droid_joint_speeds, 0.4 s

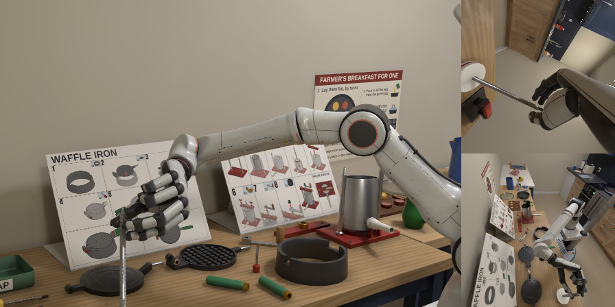R joints -37 42 67 44 107 135, 453 641 225, -2 97 -25, -100 -3 0, 29, tips 22 42 177, 34 93 178, 9 92 178, -14 57 94, -30 55 85. Torso joints 445. Base. Camera -680 1251 691, 77 -59 -24, -60 -80 4

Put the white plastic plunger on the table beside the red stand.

[0.00, 0.01, 0.03, 0.01, -0.01, -0.03, 0.91, 0.000, 0.014, 0.000, 0.000, -0.019, -0.001, 0.000, -0.019, -0.001, 0.000, 0.000, 0.000, 0.000, 0.000, 0.000, 0.000, 0.000, 0.000, 0.000]
